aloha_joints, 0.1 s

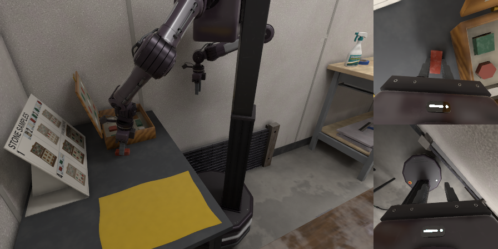R joints -55 12 -9 129 1 -74 14, 174 -196 917, 0 0 -100, 0 -100 0, 44. L joints 15 59 -60 88 -33 -34 110, 383 351 822, 21 8 -97, 33 -94 0, 27. Torso joints 930. Base. Camera -116 992 1393, 25 -83 -50, -96 -29 -1
[0.270, 1.026, -1.044, 1.536, -0.577, -0.591, 1.913, 0.25, -0.952, 0.205, -0.152, 2.258, 0.018, -1.287, 0.237, 0.40, 0.930, 0.000, 0.000, 0.000]

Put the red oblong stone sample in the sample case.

[0.268, 1.061, -1.023, 1.592, -0.617, -0.602, 1.948, 0.19, -0.952, 0.205, -0.152, 2.258, 0.018, -1.286, 0.236, 0.40, 0.930, 0.000, 0.000, 0.000]
